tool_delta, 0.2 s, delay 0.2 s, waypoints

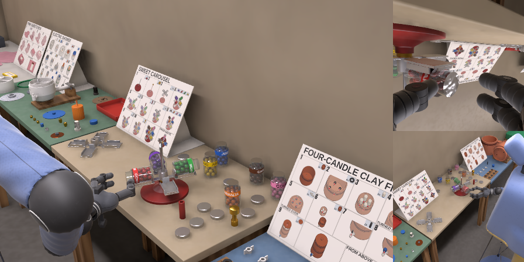R -295 816 1424, 30 7 95, -95 0 30, 53, tips 0 -39 177, 15 36 178, -15 37 178. Base. Camera 899, -2 41 91, 100 5 0

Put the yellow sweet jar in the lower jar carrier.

R497540554499500500499t500500500i500501500m500501500 B500500500
